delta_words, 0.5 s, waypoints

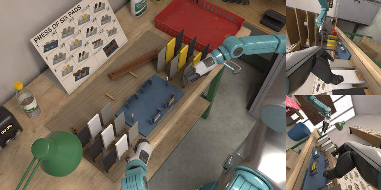R 182 1051 767, -54 84 -5, -69 -48 -55, 39, tips 15 10 125, 15 84 126, 6 44 75. L -34 1060 469, -40 77 49, -57 21 -80, 39, tips 15 -10 124, 15 -84 126, 6 -43 74. Base. Camera 2107, 0 83 55, 100 0 0

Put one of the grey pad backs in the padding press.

R right 16 down 36 away 13 tipaway 27 ccw 2 tipleft 19t500500500i500500500m501500500 L right 17 down 52 away 56 tipaway 15 tipleft 30 close 1t500500500i500500500m500500500 B500500500
